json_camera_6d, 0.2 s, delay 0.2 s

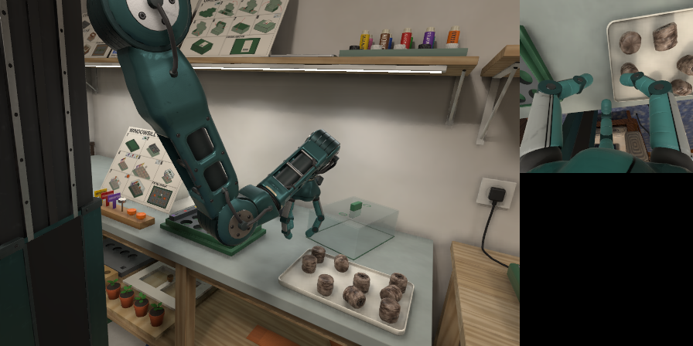R 95 149 777, -8 97 24, 34 25 -90, 48, tips 0 -32 152, 28 16 153, -28 16 153. Base. Camera 421, 7 -97 -24
{"arm": {"position": [0.095, 0.149, 0.777], "rotation": [0.936, -0.015, 0.352, 0.344, 0.254, -0.904], "gripper": 0.048, "thumb": [0.000, -0.032, 0.152], "index": [0.028, 0.016, 0.153], "middle": [-0.028, 0.016, 0.153]}, "base": [0.000, 0.000, 0.000]}

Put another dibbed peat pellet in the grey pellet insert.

{"arm": {"position": [0.182, 0.170, 0.718], "rotation": [0.977, 0.025, 0.211, 0.199, 0.244, -0.949], "gripper": 0.048, "thumb": [0.000, -0.032, 0.152], "index": [0.028, 0.017, 0.153], "middle": [-0.028, 0.016, 0.153]}, "base": [0.000, 0.000, 0.000]}
